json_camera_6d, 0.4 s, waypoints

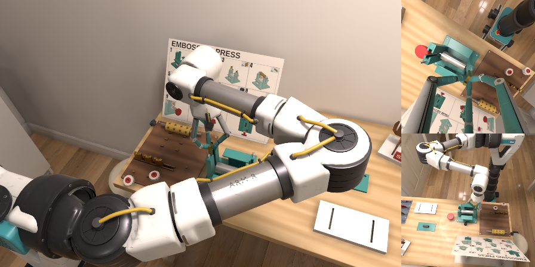R 28 35 1004, 9 66 75, -91 -24 32, 2, tips 0 -10 198, 4 5 198, -4 5 198. Base. Camera 936, -9 -66 -75
{"arm": {"position": [0.028, 0.035, 1.004], "rotation": [-0.394, 0.714, -0.579, -0.914, -0.242, 0.324], "gripper": 0.002, "thumb": [0.000, -0.010, 0.198], "index": [0.004, 0.005, 0.198], "middle": [-0.004, 0.005, 0.198]}, "base": [0.000, 0.000, 0.000]}

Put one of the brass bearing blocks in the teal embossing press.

{"arm": {"position": [0.029, 0.041, 1.012], "rotation": [-0.386, 0.716, -0.582, -0.918, -0.236, 0.318], "gripper": 0.026, "thumb": [0.000, 0.012, 0.189], "index": [-0.019, -0.011, 0.185], "middle": [0.020, -0.012, 0.184]}, "base": [0.000, 0.000, 0.000]}
